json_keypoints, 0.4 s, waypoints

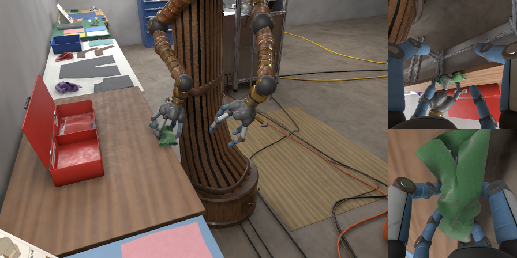R -66 -520 856, -30 -33 -89, 95 -1 -31, 60, tips 0 -40 177, 37 3 177, 2 39 177, -35 0 176. L 241 -475 932, -56 -12 -82, 71 -58 -40, 119, tips 0 70 179, 70 0 179, 0 -69 179, -69 0 179. Base. Camera 654 -1505 1599, -42 75 -51, 88 47 -3
{"right": {"points": [-30.5, -479.6, 963.4, -103.9, -519.3, 868.5, -28.3, -520.0, 843.6], "thumb": [0.0, -40.3, 177.3], "index": [37.0, 3.0, 176.7], "middle": [1.7, 38.8, 176.8], "ring": [-34.8, -0.2, 176.5]}, "left": {"points": [308.1, -460.6, 1030.6, 290.9, -514.9, 904.0, 191.5, -434.8, 959.9], "thumb": [0.0, 69.6, 178.7], "index": [69.6, 0.1, 178.5], "middle": [0.0, -69.4, 178.6], "ring": [-69.3, 0.0, 178.6]}, "base": [0.0, 0.0, 0.000]}

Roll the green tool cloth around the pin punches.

{"right": {"points": [-26.7, -475.4, 961.0, -106.1, -517.5, 870.5, -24.7, -519.0, 841.2], "thumb": [0.0, -43.7, 178.4], "index": [44.1, -0.6, 179.3], "middle": [0.0, 43.2, 178.9], "ring": [-42.6, 0.1, 178.8]}, "left": {"points": [308.2, -460.4, 1030.5, 291.1, -514.7, 903.9, 191.6, -434.5, 959.8], "thumb": [0.0, 69.2, 178.8], "index": [69.2, 0.1, 178.6], "middle": [0.0, -69.8, 178.6], "ring": [-68.9, 0.0, 178.6]}, "base": [-0.1, -0.1, 0.000]}
